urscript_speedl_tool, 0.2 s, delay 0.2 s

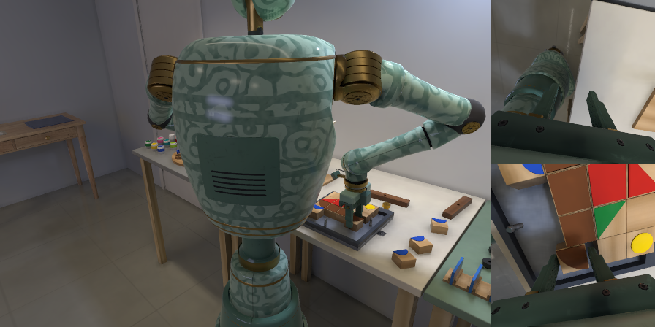R 330 588 909, 7 100 5, 72 -8 69, 49. L -38 542 1092, 0 100 1, 77 -1 64, 49. Base. Camera 628, -2 38 92, 100 4 0

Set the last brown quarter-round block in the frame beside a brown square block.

speedl(in_tool([0.004, 0.056, 0.007, -0.09, 0.03, 0.02]), a=5) # right
rq_move(142) # right
speedl(in_tool([0.000, 0.000, 0.000, 0.00, 0.00, 0.00]), a=5) # left
rq_move(140) # left
set_base([0.000, 0.000, 0.00])
